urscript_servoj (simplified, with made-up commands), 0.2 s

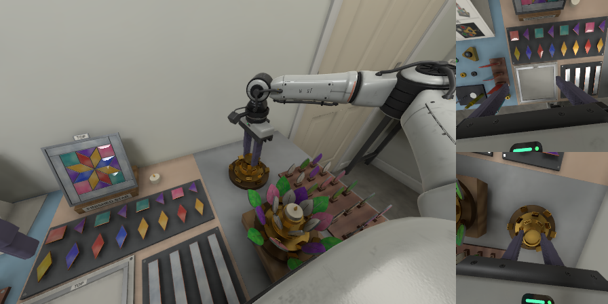R joints 106 54 -109 97 -81 83 -49, 482 -299 82, 0 0 -100, 100 -1 0, 44. L joints 119 64 -93 120 -66 103 -121, 350 270 219, 0 0 -100, 0 -100 0, 128. Torso joints 309. Base. Camera 145 -38 478, 67 -33 -66, -44 -90 0
right: servoj([1.8542, 0.9363, -1.9068, 1.6861, -1.4143, 1.4452, -0.8465])
right: rq_move(167)
left: servoj([2.0820, 1.1098, -1.6183, 2.1023, -1.1596, 1.8040, -2.1045])
left: rq_move(0)
set_torso([0.309])
set_base([0.000, 0.000, 0.0000])

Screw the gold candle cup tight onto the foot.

right: servoj([1.8517, 0.9355, -1.9052, 1.6783, -1.4074, 1.4469, -0.4003])
right: rq_move(179)
set_base([0.000, 0.000, 0.0002])
